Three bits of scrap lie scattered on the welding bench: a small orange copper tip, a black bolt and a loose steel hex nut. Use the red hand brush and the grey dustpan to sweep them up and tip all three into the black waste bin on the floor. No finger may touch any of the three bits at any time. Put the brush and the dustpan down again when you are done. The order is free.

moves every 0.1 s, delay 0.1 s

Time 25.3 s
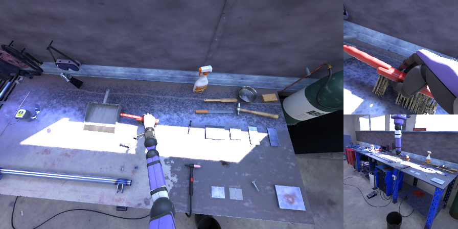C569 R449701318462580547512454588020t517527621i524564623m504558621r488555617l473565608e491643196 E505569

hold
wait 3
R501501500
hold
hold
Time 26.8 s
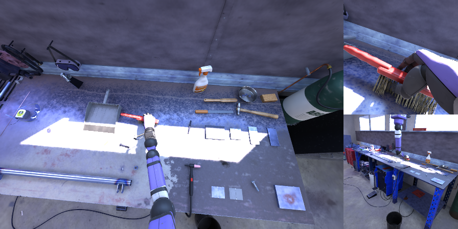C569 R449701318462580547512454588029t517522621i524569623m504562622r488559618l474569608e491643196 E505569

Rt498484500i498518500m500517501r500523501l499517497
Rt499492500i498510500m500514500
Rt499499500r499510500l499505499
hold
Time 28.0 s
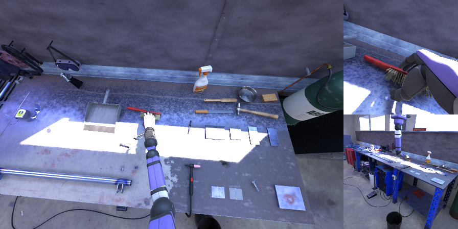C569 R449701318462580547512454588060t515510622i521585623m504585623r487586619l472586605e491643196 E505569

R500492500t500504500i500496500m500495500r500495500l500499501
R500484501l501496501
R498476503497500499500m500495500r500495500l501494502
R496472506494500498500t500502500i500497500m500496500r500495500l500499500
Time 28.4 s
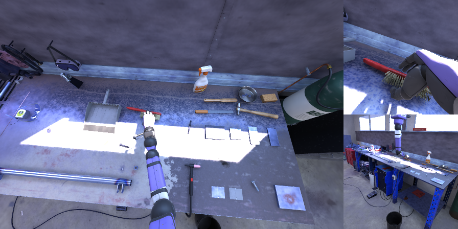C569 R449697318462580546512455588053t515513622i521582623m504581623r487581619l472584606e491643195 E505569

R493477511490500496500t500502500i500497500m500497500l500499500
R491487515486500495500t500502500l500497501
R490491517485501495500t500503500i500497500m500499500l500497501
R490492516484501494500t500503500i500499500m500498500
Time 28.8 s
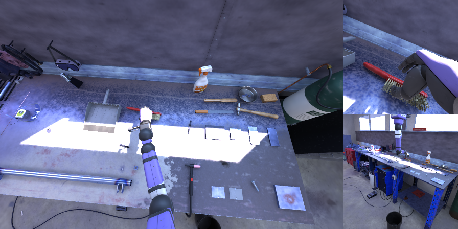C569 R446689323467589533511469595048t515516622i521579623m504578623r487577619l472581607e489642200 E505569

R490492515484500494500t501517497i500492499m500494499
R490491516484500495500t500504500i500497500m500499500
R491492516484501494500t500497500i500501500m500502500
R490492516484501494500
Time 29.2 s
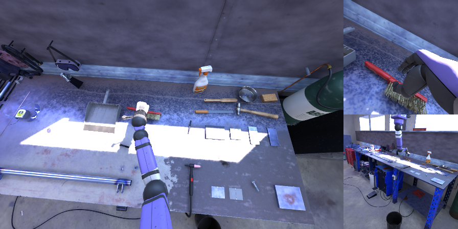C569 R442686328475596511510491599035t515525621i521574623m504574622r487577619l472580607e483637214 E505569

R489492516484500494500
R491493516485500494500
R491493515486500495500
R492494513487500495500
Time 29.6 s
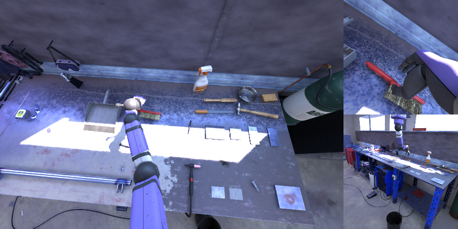C569 R438683334483598489511513599044t515518621i521577623m504577623r487577619l472580607e475627232 E505569

R494495510490501496500
R495496507493500498500
R499499503497500499500
hold
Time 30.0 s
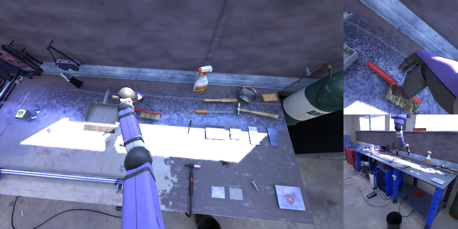C569 R436681338488596476512526596044t515518621i521577623m504577623r487577619l472580607e469614245 E505569

hold
R500500500500500500500
hold
R500505500e500505500
R500513500e500513500
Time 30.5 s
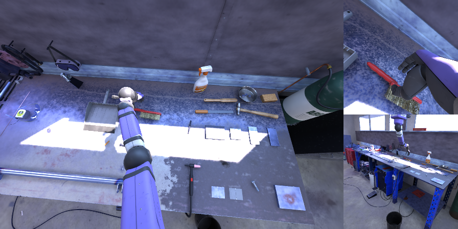C569 R436681338488596476512526596044t515518621i521577623m504577623r487577619l472580607e469613245 E505569

R500521500e500519500
R500525500e500521501
R500525500e500521501
R500522500e500521500
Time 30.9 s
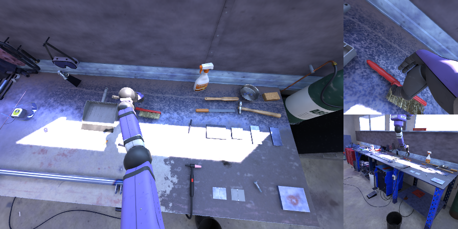C569 R436683338488596476512526596044t515518621i521577623m504577623r487577619l472580607e469613246 E505569

R500515500e500522499
Re500514499
R500501500
hold
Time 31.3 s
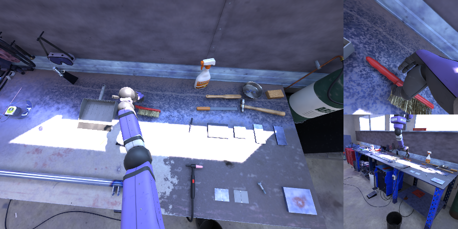C569 R436681338488596476512526596044t515518621i521577623m504577623r487577619l472580607e469613245 E505569

hold
hold
R500501500
R500503499
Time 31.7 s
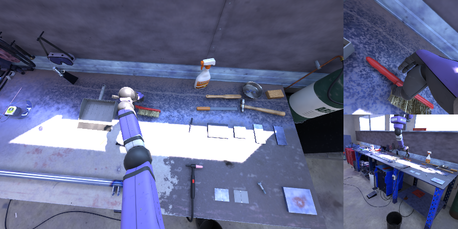C569 R436681338488596476512526596044t515518621i521577623m504577623r487577619l472580607e469613245 E505569

R500505499
R500506499
R500505500500501500500
R500506500
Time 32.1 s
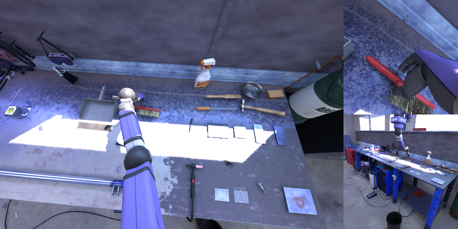C569 R436683337488596476512526596044t515518621i521577623m504577623r487577619l472580607e469613245 E505569

R500506500
R500506500
R500506500
R500506500
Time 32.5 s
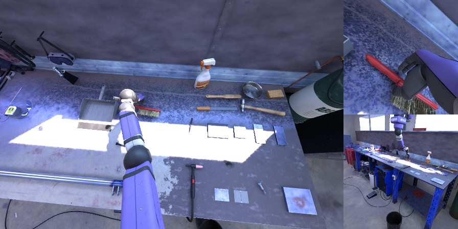C569 R436686337488596476513526596044t515518621i521577623m504577623r487577619l472580607e469613246 E505569

R500506500
R500506500
R500506500
R500505499
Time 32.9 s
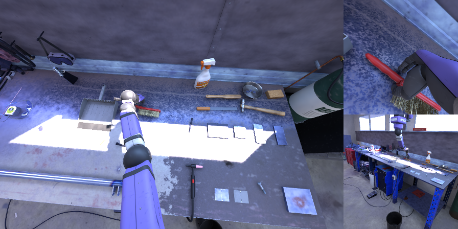C569 R436688338488596476513526596044t515518621i521577623m504577623r487577619l472580607e469612247 E505569

R500504500
R500505500
R500504500
R500503500
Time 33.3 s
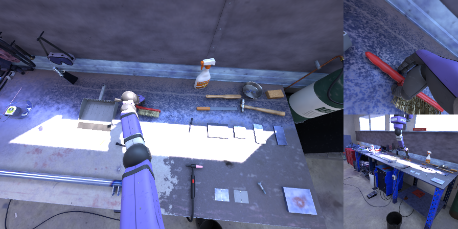C569 R436690337488596476513526596044t515518621i521577623m504577623r487577619l472580607e468611247 E505569

R500503500
R500503500
R500503500
R500503500
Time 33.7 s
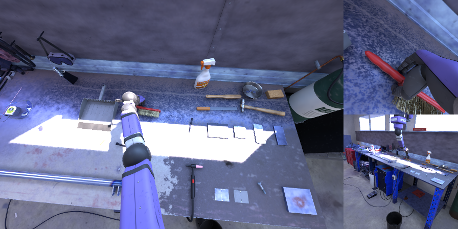C569 R436692337487596476513526596044t515518621i521577623m504577623r487577619l472580607e468611248 E505569

R500503500
R500503500
R500500500
R500499499m500502501
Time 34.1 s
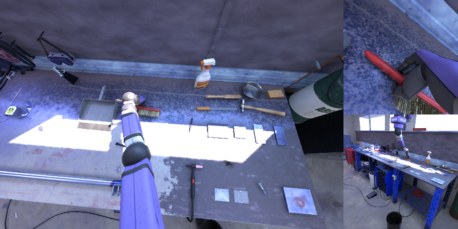C569 R436693338488596476513525596043t515518621i521577623m504575622r487577619l472580607e468610249 E505569

R500500499
hold
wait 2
Rt500503500i500496500m500497500r500497500l500497501
R500501499t500505500i500495500m500495500r500495500l500495501
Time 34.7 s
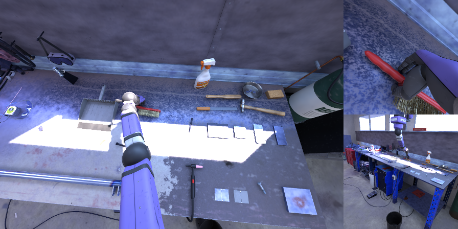C569 R436692338488596476513526596044t515518621i521577623m504577623r487577619l472580607e468610248 E505569

Ri500495500r500495500l500495501
R500500499t500504500i500495500m500495500r500495500l500494500
Rt500503500i500495500m500495500r500495500l500495500
Rt500503500i500494500m500495500r500495500l500495500
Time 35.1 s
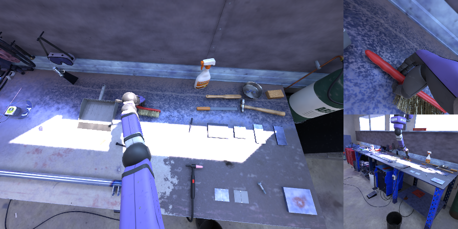C569 R436692337488596476513526596032t515523622i521570623m504570623r487571619l472572608e468610248 E505569

Rt500503500i500494500m500495500r500495500l500493500
Rt500503500i500494499m500495500r500495500
Rt500504500i500499500m500495500r500495500l500494500
Rt500504500m500495500r500495500l500495500
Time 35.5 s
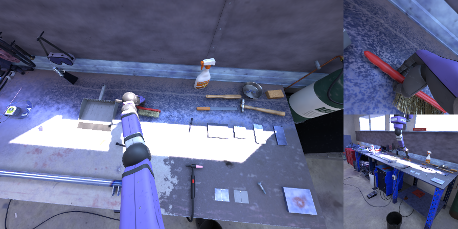C569 R436692337488596476513526596023t515526622i521564623m504564623r487564619l472565608e468610248 E505569

Rt500499500m500498500r500495500
Rt501513496i500492498m500497498
Rt503529488i500483495m500492496
Rt505540479i499477492m500488495r501493498
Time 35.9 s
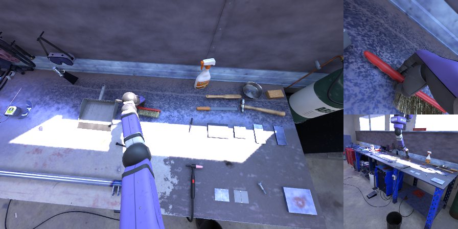C569 R436692337488596476513526596019t515528621i521563623m504562623r487560620l472561608e468610248 E505569

Rt505537480r501492497
Rt505536481i499476492m501486494r501491497l500498500
Ri501474491
Rt502533483i503472491
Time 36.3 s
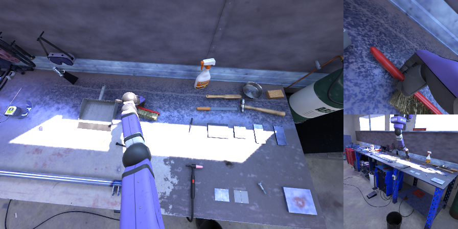C569 R436692337487596476513526596015t518533620i515565623m503562623r487557619l472560608e468610248 E505569

Ri503471490r501496499
Rt497534481i496473490r500499500
R500496500502499499500
R501491498504499498500t499535481r500501501
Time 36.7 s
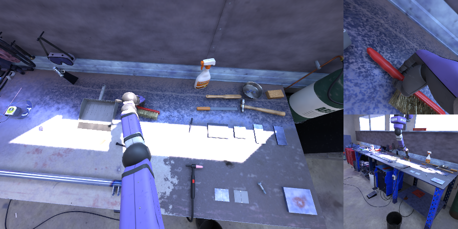C569 R436692337488596476513525596016t519532621i521563623m504561622r487554618l472559608e468610248 E505569

R501487497506498497500
R501485497507498496500i498474491m501486494r501501500
R501485495509498496500m501485493r500502500
R501487493511498496500t501534482r501499499
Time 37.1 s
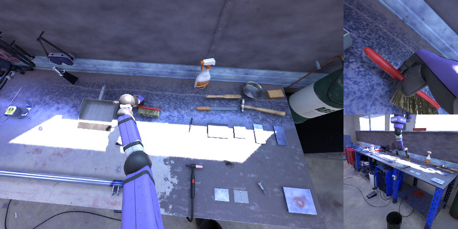C569 R437687336493599485511516598016t516532621i521563623m504563623r487558620l472559608e468617241 E505569

R503490491513498495500i499475491r501494498
R502489492514497495500r501492497
R502490492513497495500
R503490492513498495500t504536481i492479492r501494498l501497500
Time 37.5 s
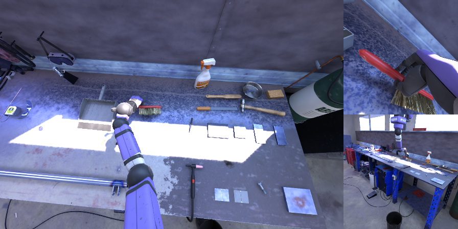C569 R438682333499600504508496600016t514530621i529559622m505563623r487558620l472559608e469626230 E505569

R502490492513498495500
R502491492513498495500t506538480l500499500
R503491492513498495500
R503491492513498495500t506537480r501496498l500502500
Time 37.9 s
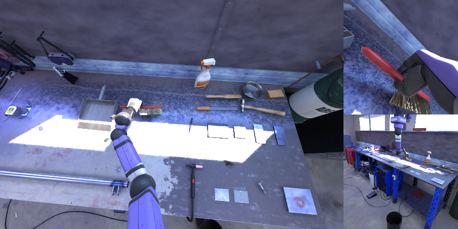C569 R439678331505597523504476597016t514531621i522561623m505562623r487557620l473557607e471632220 E505569

R502493494511498496500
R501495496507499497500
R500497498504499498500t503535481i498476491r501496498
hold
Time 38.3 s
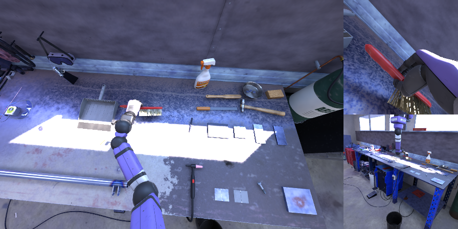C569 R440675328509593537501463593016t517532621i522563623m505562623r487556619l473559608e473636213 E505569

hold
hold
hold
Rt503538480i490478492
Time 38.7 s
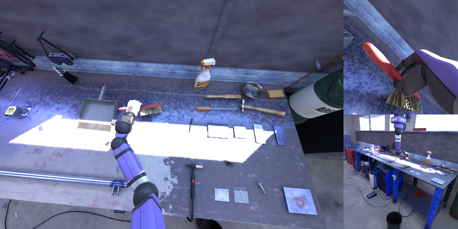C569 R440675328509592537500463593016t517529621i530559622m505562623r488557619l473559608e474636212 E505569

R500499501
hold
R500500501t505538480i500479492m500487494r500499500
Ri502479493r500502501
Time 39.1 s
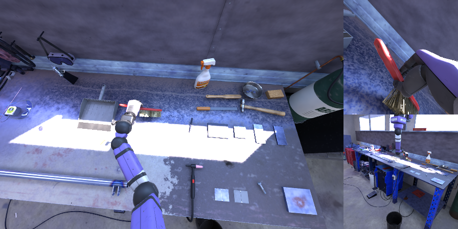C569 R440675329509592537500463593015t516530621i518561622m505560622r488552617l473559608e474636212 E505569

hold
hold
R507499496
R515499491500498500500
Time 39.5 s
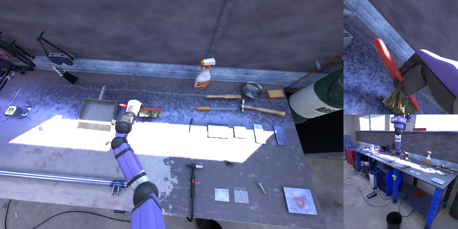C569 R440675329509592537500462593016t516530621i519561622m504560622r488553618l473559608e474636212 E505569

R525500485500496500500
R531500482500495500500
R535500480500495500500
R535500479500495500500
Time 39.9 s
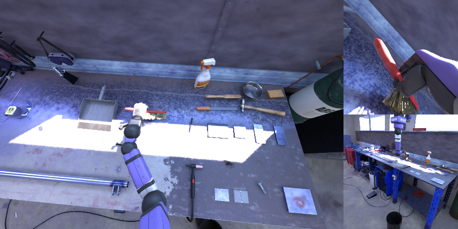C569 R452675322507592538495463593016t516530621i519561622m504560622r488553618l473559608e482640204 E505569

R535500479500495500500
R533500481500495500500
R526500485500496499500
R517499490500497500500
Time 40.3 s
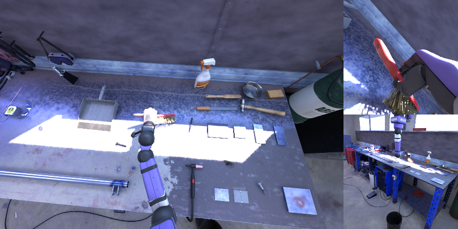C569 R466675314504592538488463592016t516530621i519561622m504560622r488553618l473559608e492644191 E505569

R508499495t503538479i501478492r500502501
hold
hold
hold
